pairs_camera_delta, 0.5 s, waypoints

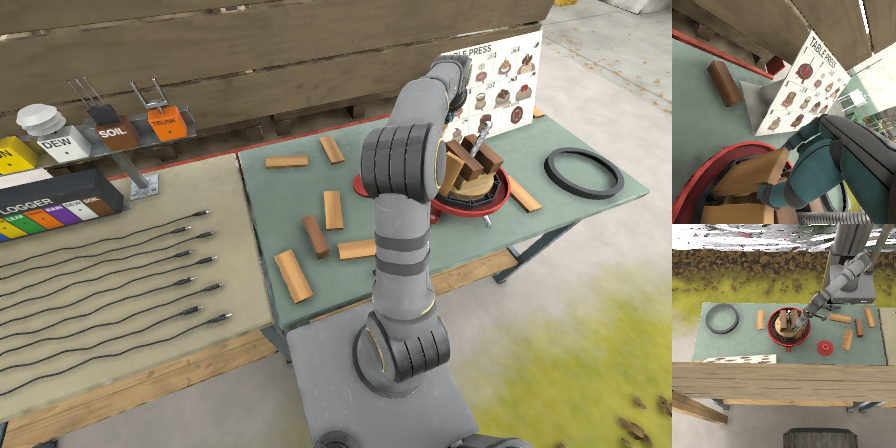R 281 -249 714, 10 60 79, 53 -71 47, 29, tips 12 11 104, 12 67 105, 5 38 53. Base. Camera 638, 0 -57 -82

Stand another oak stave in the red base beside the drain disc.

position x=+0 y=+0 z=+0 rotation rx=-0.2 ry=-0.1 rz=+0.1 grip=+3 thumb thumb_x=+1 thumb_y=-3 thumb_z=+0 index index_x=+0 index_y=+1 index_z=+0 middle middle_x=+0 middle_y=+0 middle_z=+0 | base forward=+0 left=+0 turn_left=+0.0
